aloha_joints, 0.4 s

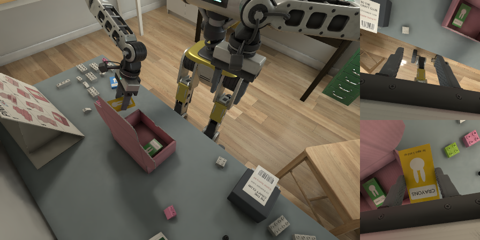R joints 96 30 -119 110 63 -72 114, 454 -141 135, 34 -17 -92, -44 -90 0, 56. L joints 124 58 -107 125 103 -86 65, 368 214 327, 14 0 -99, 0 -100 0, 60. Torso joints 464. Base. Camera 764 325 699, -52 -33 -79, -58 81 5
[2.158, 1.015, -1.874, 2.187, 1.806, -1.508, 1.130, 0.55, 1.672, 0.523, -2.070, 1.915, 1.102, -1.258, 1.989, 0.51, 0.464, 0.000, 0.000, 0.000]

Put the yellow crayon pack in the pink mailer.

[2.161, 1.016, -1.868, 2.183, 1.812, -1.514, 1.128, 0.55, 1.606, 0.317, -2.049, 1.710, 1.111, -1.145, 1.768, 0.48, 0.461, 0.000, 0.000, 0.000]
